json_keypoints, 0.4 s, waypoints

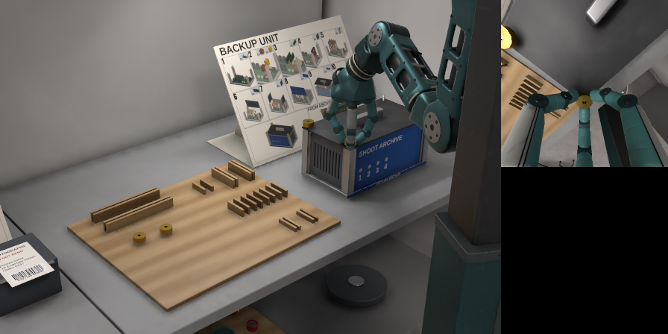R 424 81 142, -1 0 -100, -76 -65 1, 20, tips 0 -19 151, 16 9 151, -16 9 151. Base. Camera -926 557 816, 87 -17 -46, -19 -98 -1
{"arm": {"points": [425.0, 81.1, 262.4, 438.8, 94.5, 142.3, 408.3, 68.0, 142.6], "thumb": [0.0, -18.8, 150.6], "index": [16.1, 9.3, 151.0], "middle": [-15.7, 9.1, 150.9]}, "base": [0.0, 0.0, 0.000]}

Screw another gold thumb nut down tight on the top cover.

{"arm": {"points": [423.9, 81.8, 262.9, 435.1, 99.4, 142.8, 412.1, 63.8, 142.9], "thumb": [0.0, -19.6, 150.5], "index": [17.1, 9.3, 151.1], "middle": [-16.7, 10.1, 150.9]}}
